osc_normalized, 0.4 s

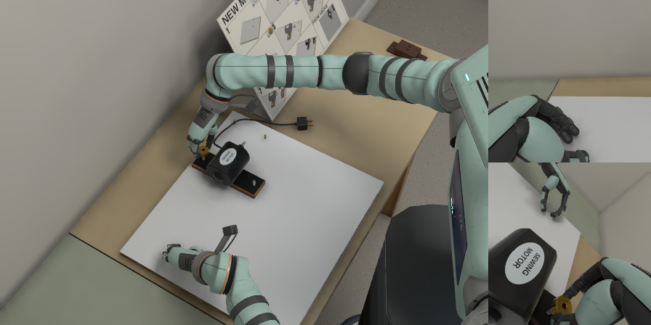R 581 -305 65, 1 -1 -100, 61 79 0, 11, tips 12 23 104, 13 54 105, 5 38 53. L 588 -67 32, 6 -62 -78, -100 -8 -2, 19, tips 12 -23 104, 17 -55 105, 4 -54 104. Base. Camera 393 618 1336, 6 -58 -82, -99 -10 0

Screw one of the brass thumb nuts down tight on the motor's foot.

[0.006, 0.003, -0.009, 0.000, 0.000, 0.000, 1.00, 0.000, 0.000, 0.000, 0.000, 0.000, 0.000, 0.000, 0.000, 0.000, 0.000, 0.000, 0.000, 0.000, 0.000, 0.000, 0.43, 0.000, 0.000, 0.000, 0.000, 0.000, 0.000, -0.005, -0.024, 0.007, 0.000, 0.000, 0.000]
